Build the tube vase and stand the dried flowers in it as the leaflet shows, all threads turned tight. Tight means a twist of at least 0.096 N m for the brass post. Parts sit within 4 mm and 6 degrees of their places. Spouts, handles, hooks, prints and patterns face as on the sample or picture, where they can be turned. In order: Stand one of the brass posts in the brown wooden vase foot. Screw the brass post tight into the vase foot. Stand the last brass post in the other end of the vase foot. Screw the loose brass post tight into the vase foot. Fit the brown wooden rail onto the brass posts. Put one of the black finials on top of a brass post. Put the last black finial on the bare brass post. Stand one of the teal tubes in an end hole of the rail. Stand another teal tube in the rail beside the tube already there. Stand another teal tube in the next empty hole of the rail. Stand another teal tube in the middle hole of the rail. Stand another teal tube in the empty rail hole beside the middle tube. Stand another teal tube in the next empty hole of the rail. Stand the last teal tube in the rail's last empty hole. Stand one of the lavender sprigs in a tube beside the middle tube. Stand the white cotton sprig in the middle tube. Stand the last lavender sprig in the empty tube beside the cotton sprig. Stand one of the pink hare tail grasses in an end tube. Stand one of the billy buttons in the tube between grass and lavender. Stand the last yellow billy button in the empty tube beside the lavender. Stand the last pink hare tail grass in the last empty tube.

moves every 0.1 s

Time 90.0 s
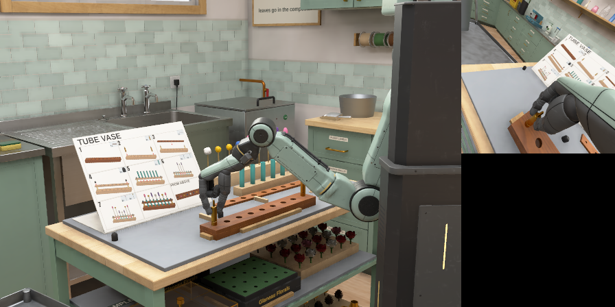C513 R485625630493600498407494536000t510544649i531565650m508554584r486551575e590617617

Rt513510497
Rt513511496i495490495
Rt512513496i496489496
Rt512514495
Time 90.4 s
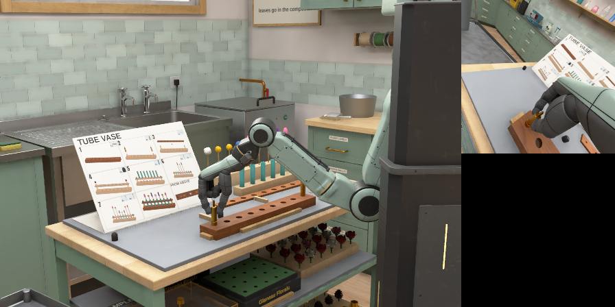C513 R485625630493600498407494536002t515540649i525569650m508554584r486551575e590617617

Ri499487496
Rt504500500i498501500
Rt502497500i498504500
Rt502496500i499505500
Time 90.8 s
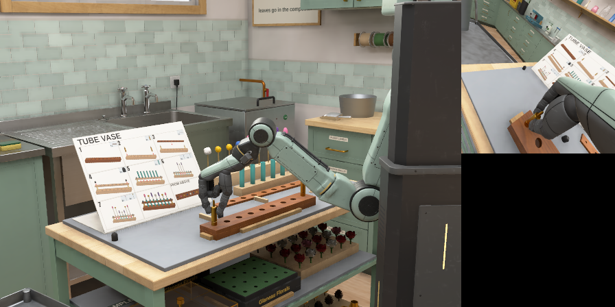C513 R485625630493600498407494536004t520539649i522571651m508554584r486551575e590617617

Rt498497499i502503499
Rt491500499i507500499
Rt486504500i512496500
Rt487507500i512494500
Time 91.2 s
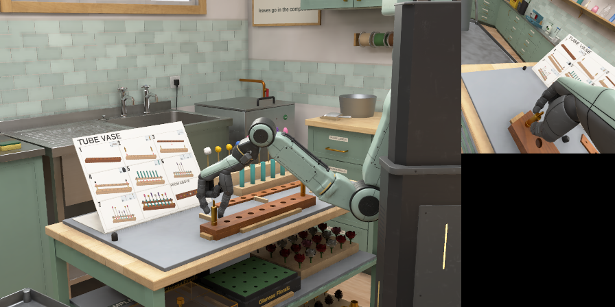C513 R485625630493600498407494536007t513537649i528573650m508554584r486551575e590617617

Rt494508500i507493500
Rt503511499i499490498
Rt509513499i494487497
Rt511513498i494487496
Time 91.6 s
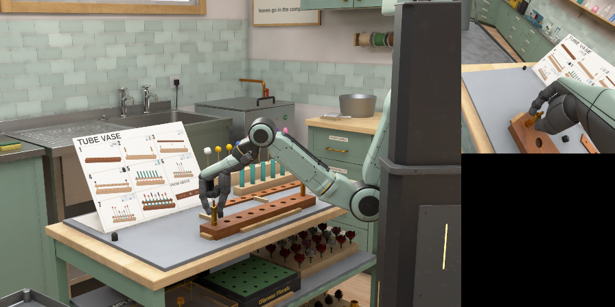C513 R485625630493600498407494536000t508545649i533564650m508554584r486551575e590617617

Rt512508499i496492497
Rt512508498i496492496
Rt512508498i495492496
Rt513509497i495491496
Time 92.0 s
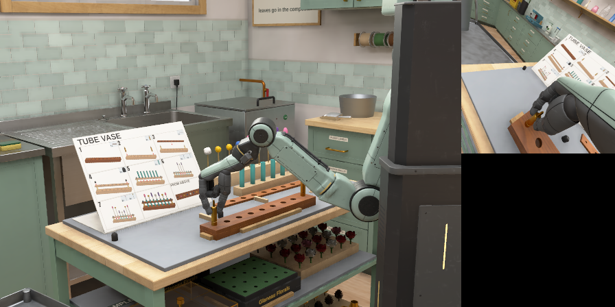C513 R485625630493600498407494536000t510544649i531566650m508554584r486551575e590617617

Rt513511496i495490495
Ri495490496
Rt512513495i496489495
Rt511515495
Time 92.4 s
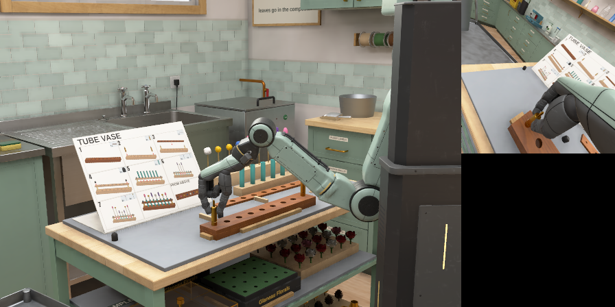C513 R485625630493600498407494536003t517540649i523569650m508554584r486551575e590617617

Ri500487496
Rt502498499i499503500
Rt501496500i499505500
R500500499t499496500i500505500
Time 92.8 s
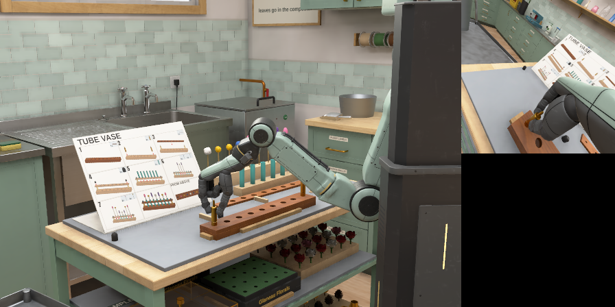C513 R485625630493600498407494536005t521539649i521571650m508554584r486551575e590617617

Rt494498500i505502500
Rt488503500i511498500
Rt486507500i513494500
Rt491508500i509493500
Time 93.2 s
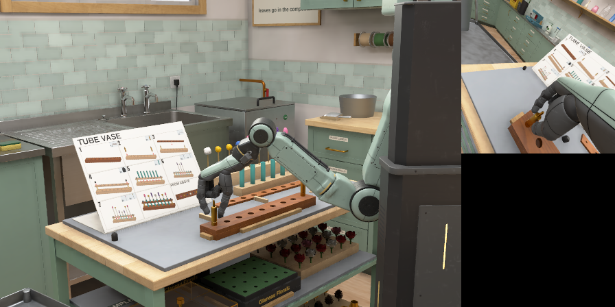C513 R485625630493600498407494536005t510539649i532572650m508554584r486551575e590617617

Rt499509500i501491499
Rt507512499i495488497
Rt511513498i494487496
Rt512508499i496492497
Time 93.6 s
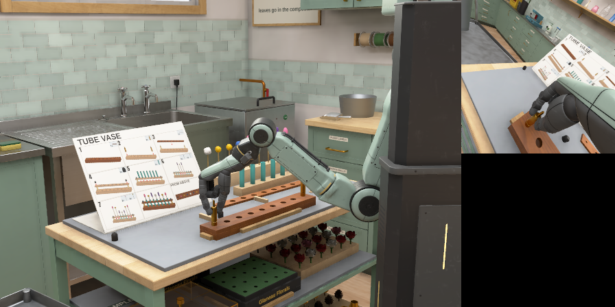C513 R485625630493600498407494536000t508545649i532564650m508554584r486551575e590617617

Ri496492497
Rt512508498
Rt512509497i495491496
Rt513510496i495491495
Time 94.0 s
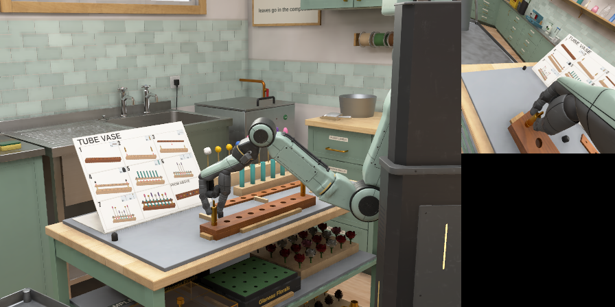C513 R485625630493600498407494536000t511543649i530566650m508554584r486551575e590617617

Rt513512496i495490495
Ri496489495
Rt512514496
Rt509515495i500487496
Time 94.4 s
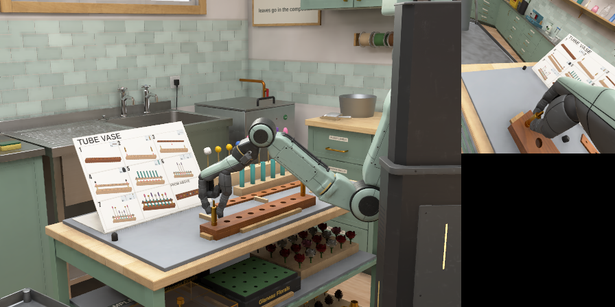C513 R485626630493600498407494536003t518540650i522570650m508554584r486551575e590617617

Rt503499499i499501500
Rt501496499i499504500
Ri499505500
Rt496498500i503503500
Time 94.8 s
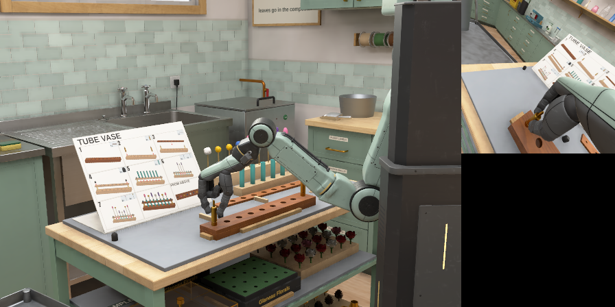C513 R485626630493600498407494536007t521537649i521573650m508554584r486551575e590617617

Rt490501500i509500500
Rt486505500i513495500
Rt488507500i511493500
Rt496508500i505492499
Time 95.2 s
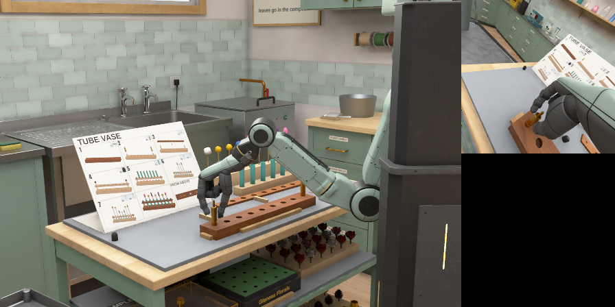C513 R485625630493600498407494536003t507540649i534570650m508554584r486551575e590617617

Rt505511499i498490498
Rt511513498i494487496
Rt512509499i494491497
hold
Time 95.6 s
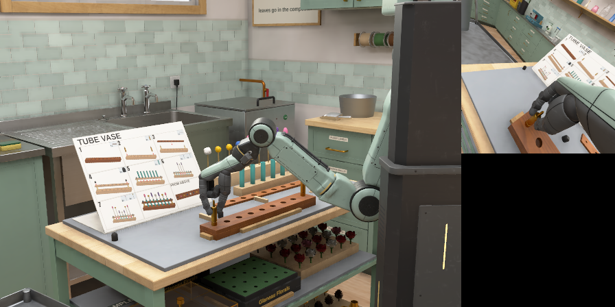C513 R485625630493600498407494536000t509545649i532564650m508554584r486551575e590617617

Rt512508499
Rt512509497i496492496
Rt512510497i495491496
Rt513511496i495490495
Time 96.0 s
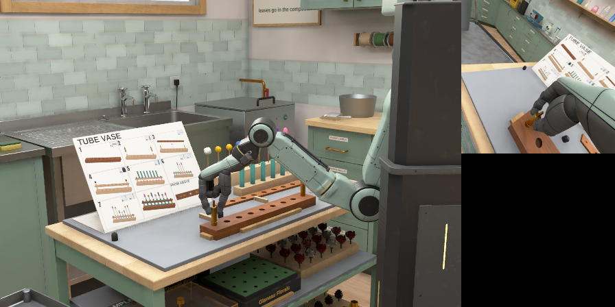C513 R485625630493600498407494536000t512542649i529567650m508554584r486551575e590617617

Ri496489496
Rt512514495i497488495
hold
Rt504500499i498501500
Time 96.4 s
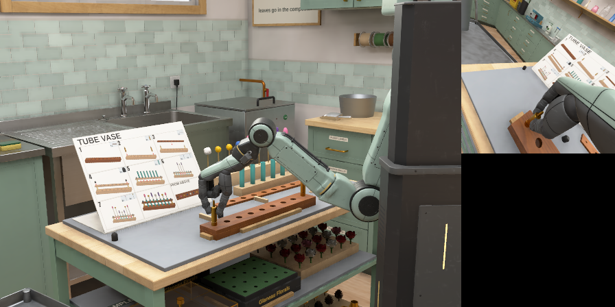C513 R485626630493600498407494536003t519540649i522570650m508554584r486551575e590617617

Rt502498499i499504500
Rt502496500i499505500
Rt499497500i501504500
R500500500t492499500i506501500
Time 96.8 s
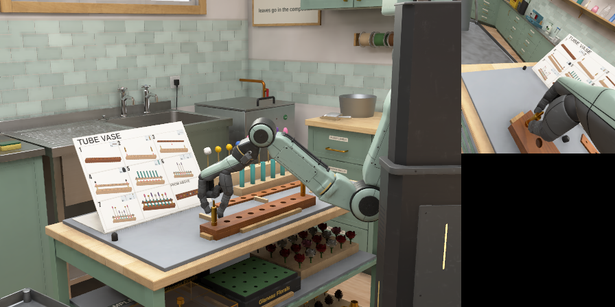C513 R485625630493600498407494536009t521536649i521574650m508554584r486551575e590617617

Rt487504500i511497500
Rt486507500i512493500
Rt493508500i508493500
Rt501510499i500491498
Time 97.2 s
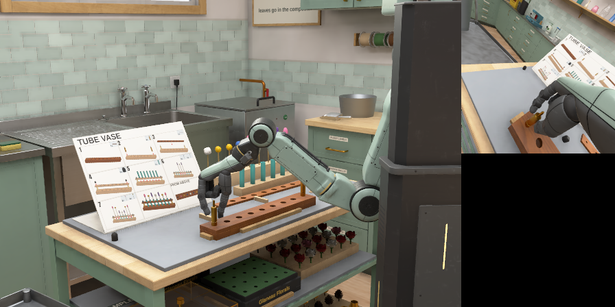C513 R485626630493600498407494536001t506542649i535569650m508554584r486551575e590617617

Rt509512499i495488497
Rt511513498i494487496
Rt512508499i496492497
hold
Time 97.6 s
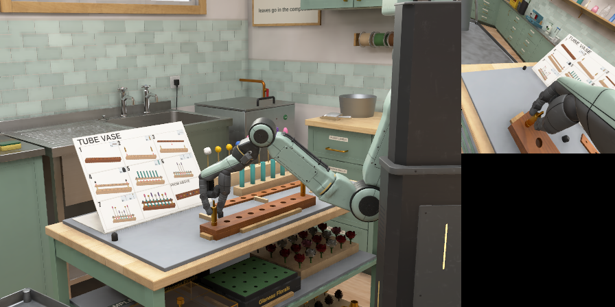C513 R485625630493600498407494536000t508545649i532564650m508554584r486551575e590617617

Ri496492497
Rt511509498
Rt511510497i496491496
Rt511510497
